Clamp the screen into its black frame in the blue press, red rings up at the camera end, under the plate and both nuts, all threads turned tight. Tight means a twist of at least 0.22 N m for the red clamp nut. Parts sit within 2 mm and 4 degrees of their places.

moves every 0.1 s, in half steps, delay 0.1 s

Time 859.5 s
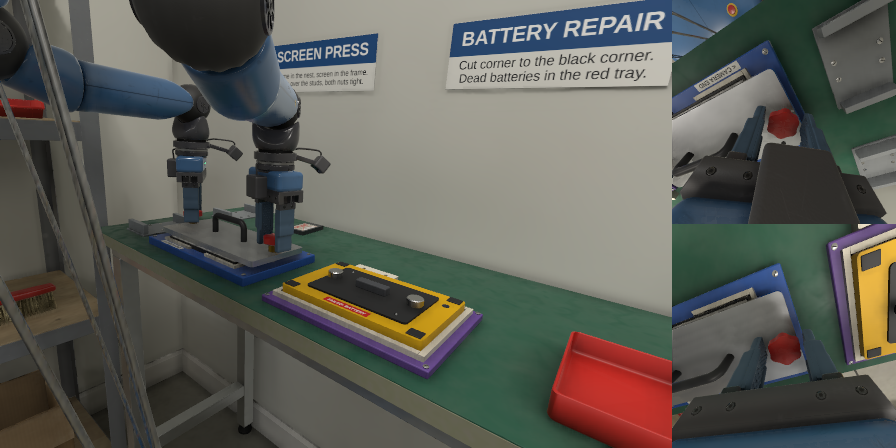C513 R474547407500600500568500427047e472475328 L424547446499600500475500597046e385476377

R500498500500500500460 L500500500500500500460
R500498500500500500463 L500500500500500500460
hold
hold
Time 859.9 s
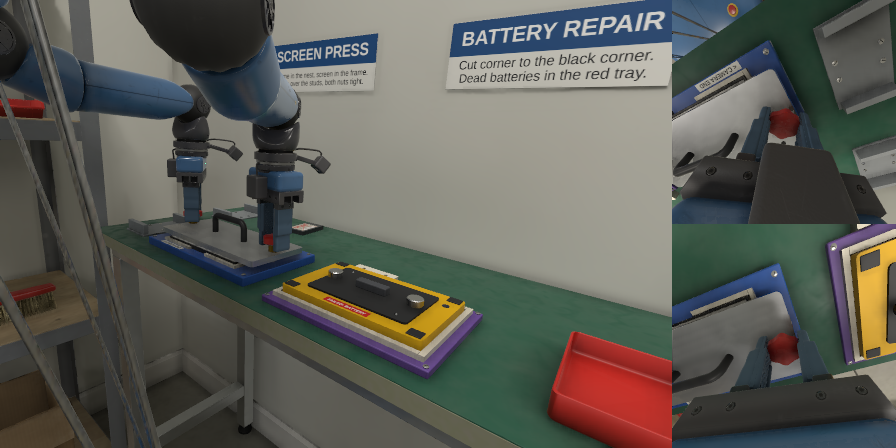C513 R474547407500600500568500427035e472475328 L424547446499600500475500597034e385476377

R498498499500508500500 L500500500500508500500
R498498499500544500500 L500500500500544500500
R498498499500584500500 L500500500500584500500
R498498499500604500500 L499500502500604500500
R497498501502608501500 L499500502500608500500
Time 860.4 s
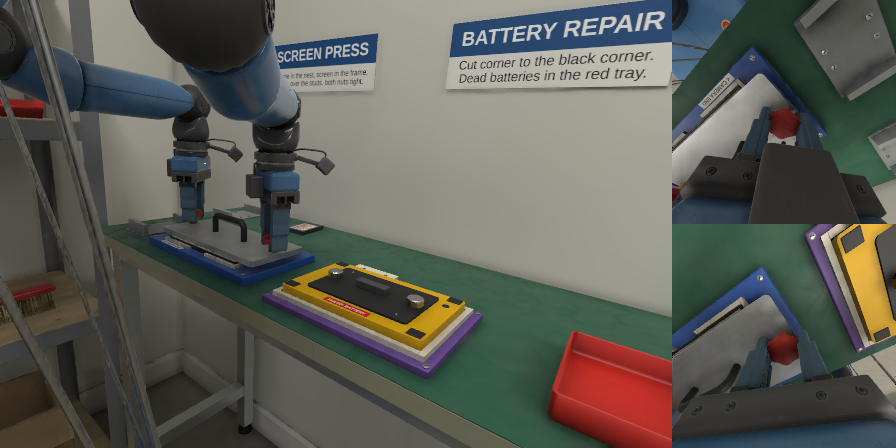C513 R474547407501600500541500409035e472475328 L424547446499600500508500600034e385476377

R497498501502608501500 L499500502500606500500
R497498501502608501500 L499500502500606500500
R497498501502608501500 L499500502500606500500
R497498501502608501500 L499500502500606500500
